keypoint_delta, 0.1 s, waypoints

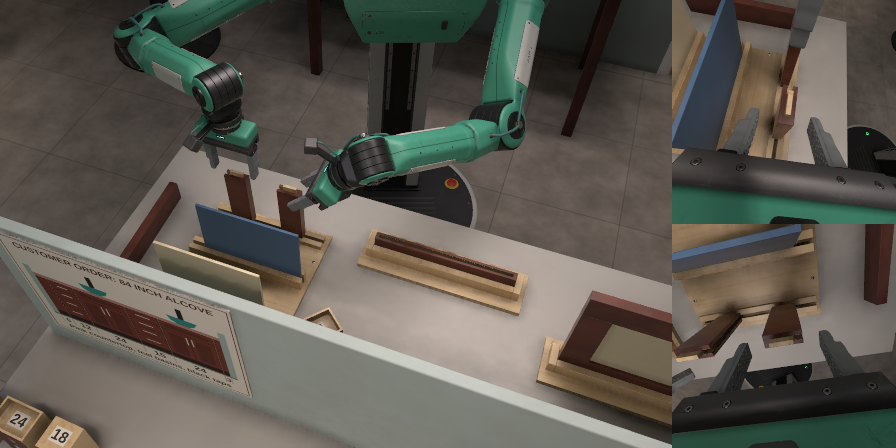R -222 990 929, 1 100 -1, -93 1 37, 80. L -83 1009 873, -65 72 25, 36 0 93, 57. Base. Camera 1177, -1 79 62, 100 1 0

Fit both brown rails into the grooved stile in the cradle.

R500530500 L491530511498500498498500498 B500500500
